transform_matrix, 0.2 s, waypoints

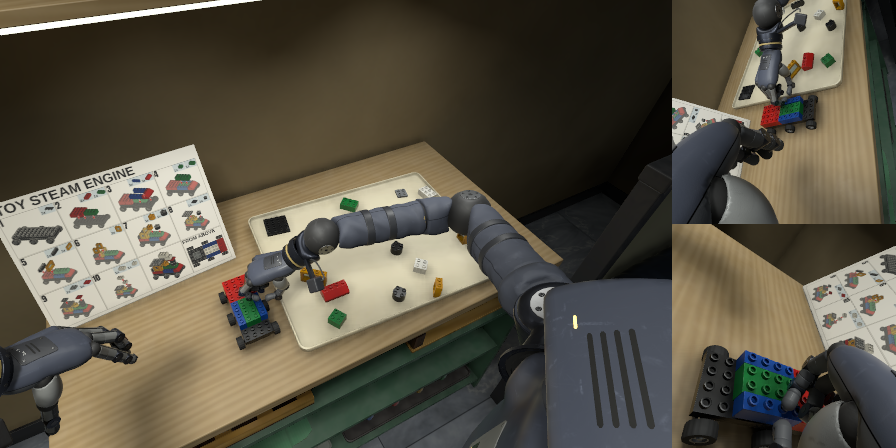R 592 -204 53, 14 10 -98, 80 57 17, 2, tips 18 34 106, 18 59 108, 6 43 74, -10 40 66, -21 39 60. L 614 131 254, 0 0 -100, 8 100 0, 96, tips 15 12 123, 21 -106 124, 4 -106 125, -13 -107 122, -28 -104 102. Base. Camera 216 192 818, 32 -63 -71, -89 -46 2
right matrix: -0.581 0.801 0.143 0.592 0.814 0.572 0.099 -0.204 -0.003 0.174 -0.985 0.053; gripper: 0.002; thumb: 0.018 0.034 0.106; index: 0.018 0.059 0.108; middle: 0.006 0.043 0.074; ring: -0.010 0.040 0.066; little: -0.021 0.039 0.060
left matrix: -0.997 0.081 -0.001 0.614 0.081 0.997 -0.003 0.131 0.001 -0.003 -1.000 0.254; gripper: 0.096; thumb: 0.015 0.012 0.123; index: 0.021 -0.106 0.124; middle: 0.004 -0.106 0.125; ring: -0.013 -0.107 0.122; little: -0.028 -0.104 0.102
base: 0.000 0.000 0.000

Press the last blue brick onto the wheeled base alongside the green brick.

right matrix: -0.581 0.802 0.141 0.591 0.814 0.572 0.097 -0.204 -0.003 0.172 -0.985 0.042; index: 0.019 0.059 0.108; little: -0.021 0.039 0.059
